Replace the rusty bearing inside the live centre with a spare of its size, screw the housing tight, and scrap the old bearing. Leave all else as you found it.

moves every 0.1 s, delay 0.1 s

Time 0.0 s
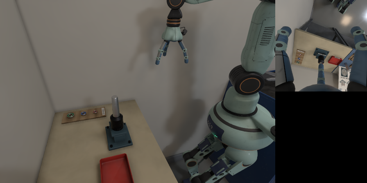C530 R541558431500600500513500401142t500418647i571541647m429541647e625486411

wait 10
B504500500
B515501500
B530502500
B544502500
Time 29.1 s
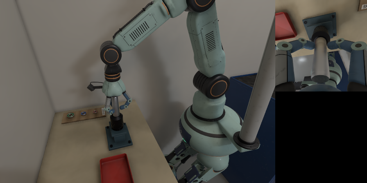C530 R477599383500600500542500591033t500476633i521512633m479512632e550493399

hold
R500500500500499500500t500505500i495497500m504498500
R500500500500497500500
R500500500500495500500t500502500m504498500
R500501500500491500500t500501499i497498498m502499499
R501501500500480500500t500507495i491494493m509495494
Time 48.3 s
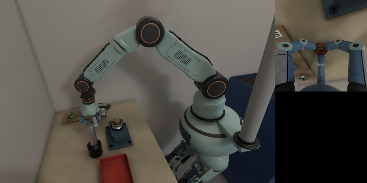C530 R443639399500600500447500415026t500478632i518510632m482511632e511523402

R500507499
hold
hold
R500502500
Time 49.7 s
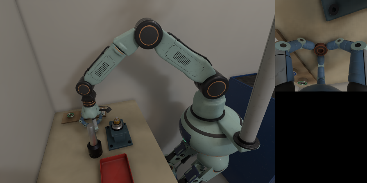C530 R443639399500600500447500415039t500471632i523513631m477513631e511523401

R484475518500508500500
R475477528500510500500
R469483536500511500500
R468490537500510500500
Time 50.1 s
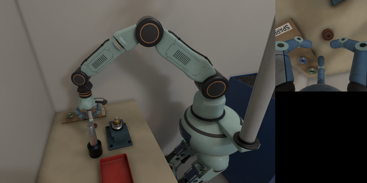C530 R436630408500600500437500423046t500469632i527516632m473515632e509525407

R470495535500510500500
R478501525500508500500
R486504515500505500500
R494503506
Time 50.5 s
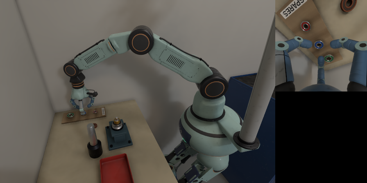C530 R425628421501600500427500432046t500469633i527516632m473515632e504535413

hold
hold
hold
R499507500
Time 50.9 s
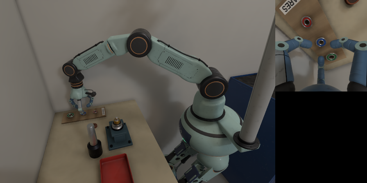C530 R424629422500600500427500432046t500469633i527516632m473515632e504535413

R498514501
R498520501
R498522500
R500518499
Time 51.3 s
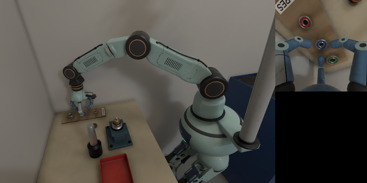C530 R423635423501600500427500432046t500469633i527516632m473515632e501540413

R500511500
R500505500
hold
Ri500500501
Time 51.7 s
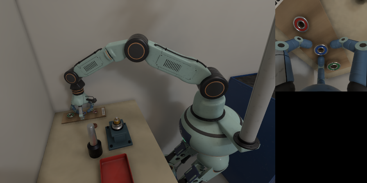C530 R423639422500600500427500432045t500469632i527515632m474515632e501541413

R500503500500500500500m499501501
hold
Rt500504500i496498501m503498501
Rm504498501
hold
Rt500505500i496498500m504498500
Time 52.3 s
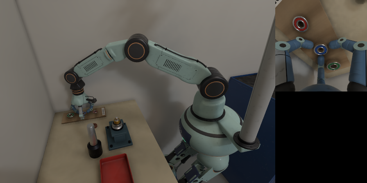C530 R423639422500600500427500432038t500473632i524513632m477513632e501541413

Ri496498500m504498500
Rm504498501
Rt500503501i497498501m503498501
Ri499499501m504498501
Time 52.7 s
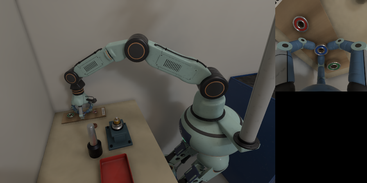C530 R423639423500600500427500432030t500477632i520512632m481511632e501541413

Rt500498500i501500500m501499500
R501503500t500500499i497498498m503498498
Rt500503497i493496496m506497496
Rt500506497i491495495m508496495
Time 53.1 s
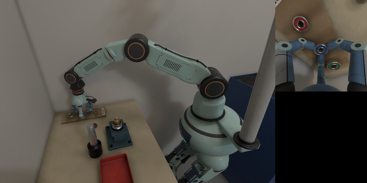C530 R423639423500600500427500432028t500477631i519511631m482510631e501541413

R501501500
R500497500
R500491500500499500500i493496497m507496497
R501483499500496500500
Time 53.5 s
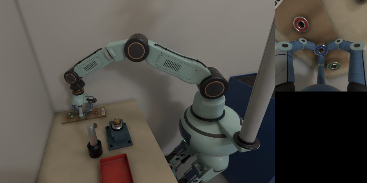C530 R423637423500600500427500432027t500477631i519511631m483510631e501540413

R504477498500491500500
R510468493500483500500
R518462487500476500500
R526463480500472500500
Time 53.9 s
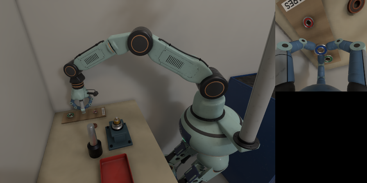C530 R427625420500600500445500416027t500477631i519510632m483510631e507529411

R532467476500471499500
R535472475500472499500
R537476473500472499500
R539479472500471499500
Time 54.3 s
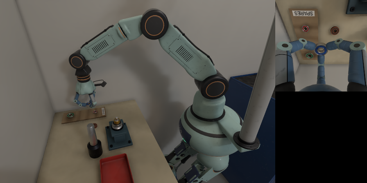C530 R442612409499600500485500401027t500477631i519510632m483510631e520513406

R539482471500471499500
R540485471500472499500
R541487471500472499500
R541490470500471499500
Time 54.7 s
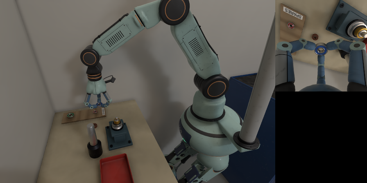C530 R459605396499600501528501404027t500477631i519510632m483510631e535501401

R541494470499472499500
R537500473499475499500
R531506477500478499500
R520510485500484499500
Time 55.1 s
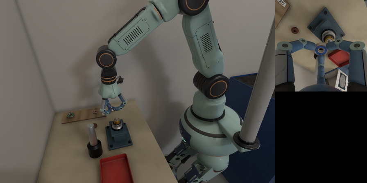C530 R476606383500600501564501423027t500477631i519510632m483510631e546495398

R509511494500491499500
R502508499
hold
hold
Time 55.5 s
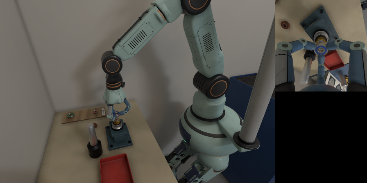C530 R477608383500600501568500427027t500477631i519510632m483510631e546495398

Ri492496495m506495496
hold
R500503499
R500505497
R499507498
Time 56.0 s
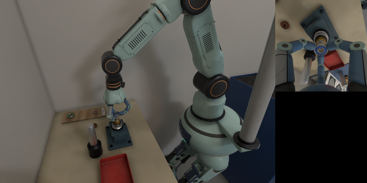C530 R478609382500600500568500427027t500477631i519511631m482509631e545496397

R499508499
R500509500
R501508500
R500508500
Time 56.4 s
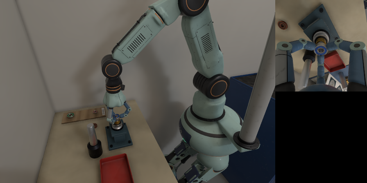C530 R477613382500600500568500427027t500477631i518510631m482509631e543497397

R500507500
R500504500t500505498i493495496
hold
hold
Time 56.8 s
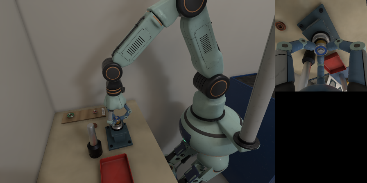C530 R477615382500600500568500427026t500477631i519510631m482509631e542497397

Rt500502499i496498498m503498498
Rt500500499i499500500m501500500
Rt500498500i502501500m498501500
Rt500496500i503502500m497502500
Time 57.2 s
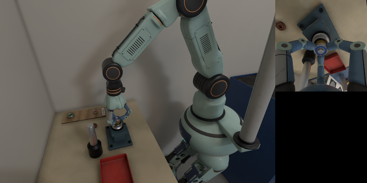C530 R477615382500600500568500427030t500475631i520511631m481510631e542497397

Rt500492502i507504500m492505500
Rt500493501i507504501m492505501
Rt500496501i505503501
Rm498502501
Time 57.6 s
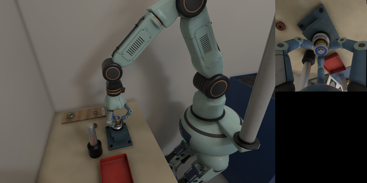C530 R477615382500600500568500427045t500468632i526515632m474514632e542497397

R500497500t500501500
R500492500t500501500
R498483497500495500500
R494473493500487500500
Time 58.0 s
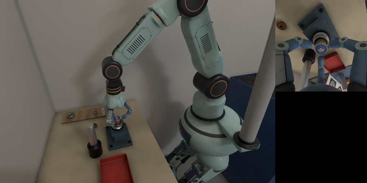C530 R477611381500600500570500428046t500469632i527515632m473515632e544496397

R487469487500480500500
R480470479499475500500
R474476472499473500500
R470481468500472500500
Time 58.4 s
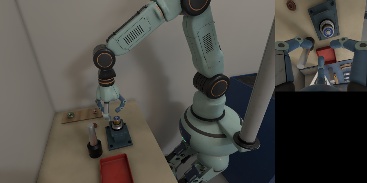C530 R469599373500600500590500457046t500469632i527515632m473515632e543497395

R470486468500473500500
R472491470500476500500
R478496476500481500500
R486501485499487500500
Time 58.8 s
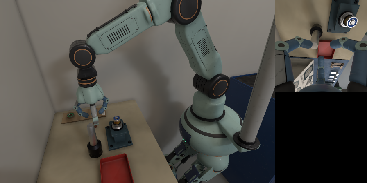C530 R457594361500600501600500491046t500469632i527515632m473515632e533504389

R493502492499493501500
R497501497
hold
R500500500500500500500
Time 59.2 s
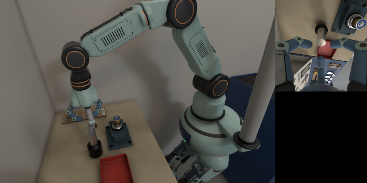C530 R455595359500600500600500498046t500469632i527515632m473515632e532505388

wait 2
R500507501t500503500i496498500m504498500
R500515501
R500527501t500504500
R500537501m502499499
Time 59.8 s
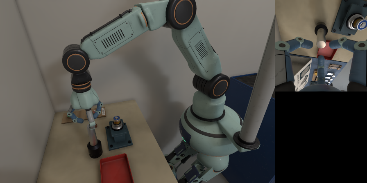C530 R455599359500600500600500498039t500472632i524514632m476514632e530506387

R500541500t500505498i496498498m504497497
R500537500t500501500i499499500m502499500
R500528500t500502499i496498499m504498499
R501518500t500498501i501501502m498501502
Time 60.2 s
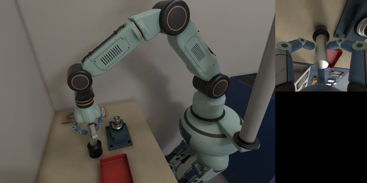C530 R455615359500600500600500498033t500475632i522512631m479512631e525511386

R500509500
R500503500i502501501
hold
hold
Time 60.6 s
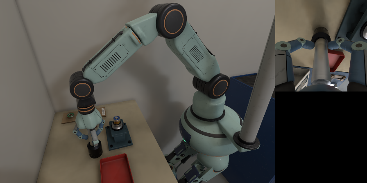C530 R455619359500600500600500498036t500474632i522513633m478513633e524512385

Rt500506500i491495500m509495500
hold
Ri496497500m505497500
Rt500499500m502499499
Rt500504497i491496494m509495494
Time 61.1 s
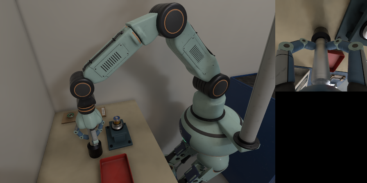C530 R455619359500600500600500498027t500478633i518510634m482510634e524512385

Rt500509494i484492489m516491489
Rt500513492i480489485m520489485
hold
R499496500
R499490500
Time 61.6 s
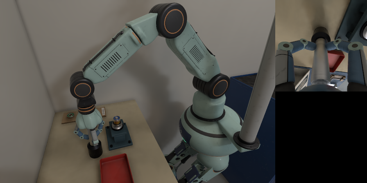C530 R455619359500600500600500498024t500479632i517509633m483510633e524512385

R501478502
R504464504i481490485
R509453509
R513450514
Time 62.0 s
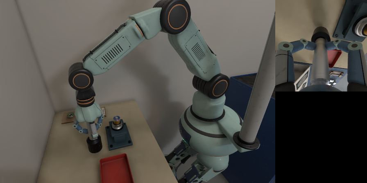C530 R457606361500600500600500498024t500479632i517509633m483509633e530506388

R518454519
R522458524
R526463528
R528468531i482491486m519491486
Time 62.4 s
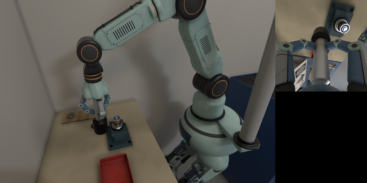C530 R466589370499600500600501498024t500479632i517509633m483509633e544496395

R528477530
R525487527
R519497520
R510504511
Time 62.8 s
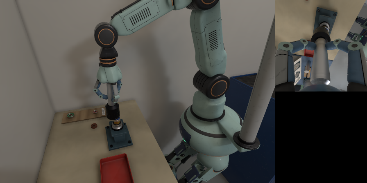C530 R477584382499600500600501498024t500479632i517509633m483510633e555491400

R504506504
hold
hold
hold
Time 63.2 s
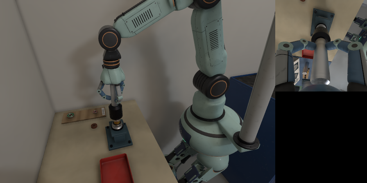C530 R477586383500600500600500498024t500479632i517509633m483510633e555491400

hold
R500503500
R500510500
R500515500
R500516500
